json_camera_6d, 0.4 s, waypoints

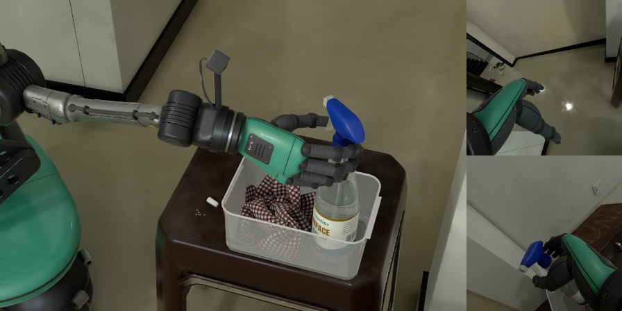R 146 -27 1094, 85 -14 50, 47 60 -64, 58, tips 15 12 124, 21 85 125, 4 86 125, -13 84 122, -28 85 109. L -222 -405 1467, 1 73 69, -88 34 -34, 96, tips 15 12 123, 21 -106 124, 4 -106 125, -13 -107 122, -28 -104 102. Camera 1482, -1 -73 -69
{"right": {"position": [0.146, -0.027, 1.094], "rotation": [0.212, -0.788, -0.578, 0.474, 0.600, -0.644], "gripper": 0.058, "thumb": [0.015, 0.012, 0.124], "index": [0.021, 0.085, 0.125], "middle": [0.004, 0.086, 0.125], "ring": [-0.013, 0.084, 0.122], "little": [-0.028, 0.085, 0.109]}, "left": {"position": [-0.222, -0.405, 1.467], "rotation": [0.480, 0.597, -0.643, -0.877, 0.338, -0.342], "gripper": 0.096, "thumb": [0.015, 0.012, 0.123], "index": [0.021, -0.106, 0.124], "middle": [0.004, -0.106, 0.125], "ring": [-0.013, -0.107, 0.122], "little": [-0.028, -0.104, 0.102]}}

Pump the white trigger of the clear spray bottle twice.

{"right": {"position": [0.146, -0.027, 1.093], "rotation": [0.211, -0.788, -0.578, 0.474, 0.600, -0.644], "gripper": 0.053, "thumb": [0.015, 0.017, 0.124], "index": [0.021, 0.080, 0.125], "middle": [0.004, 0.081, 0.125], "ring": [-0.013, 0.079, 0.122], "little": [-0.028, 0.080, 0.109]}, "left": {"position": [-0.222, -0.405, 1.467], "rotation": [0.480, 0.597, -0.643, -0.877, 0.338, -0.341], "gripper": 0.096, "thumb": [0.015, 0.012, 0.123], "index": [0.021, -0.106, 0.124], "middle": [0.004, -0.106, 0.125], "ring": [-0.013, -0.107, 0.122], "little": [-0.028, -0.104, 0.102]}}
